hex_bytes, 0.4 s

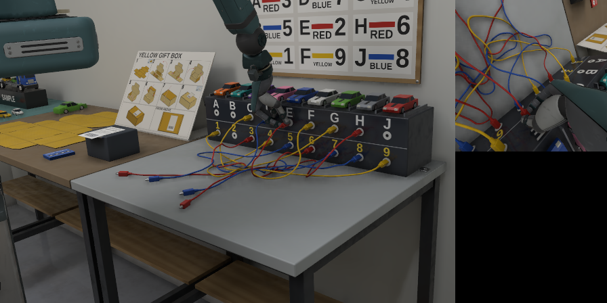R 128 307 1286, 69 71 -13, -53 62 58, 0, tips 16 38 124, 17 58 126, 7 45 63. Base. Camera 407, -2 28 96, 100 7 0

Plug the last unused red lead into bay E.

7A37EA8237F8818769FFF8008008008047F07F5800800800800800800
